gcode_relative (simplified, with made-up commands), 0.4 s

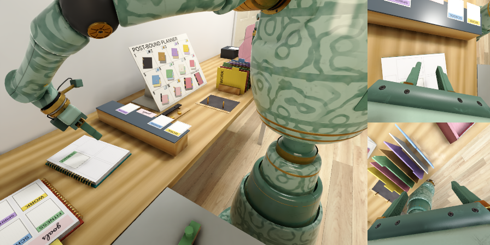R 465 -232 998, 0 0 -100, 0 -100 0, 110. L 252 616 869, 4 -50 -86, -93 -34 15, 38. Base. Camera -336 580 1232, 77 -35 -53, -42 -91 -1

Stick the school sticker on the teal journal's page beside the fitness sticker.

T2 G91 G1 X0.2 Y-87.3 Z17.0 A-1.5 B2.4 C-25.5 S38.2
